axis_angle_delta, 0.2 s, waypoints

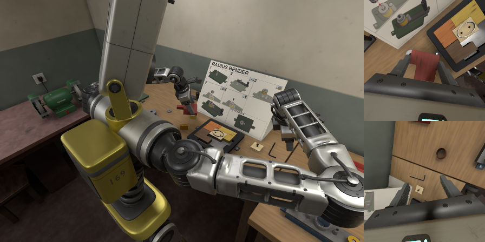R 463 -332 185, 39 -11 -91, -81 -51 -29, 78. L 468 138 117, 32 -14 -94, -75 -64 -16, 70. Base. Camera -163 -442 702, 54 57 -62, 69 -72 -6

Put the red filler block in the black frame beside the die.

right position: 0.0 0.0 0.0; rotation: 0.26 -0.88 -0.39 0.1
left position: -1.4 -5.1 -0.2; rotation: -0.01 0.12 -0.99 9.1; gripper: 5.7
base: 0.0 0.0 0.0
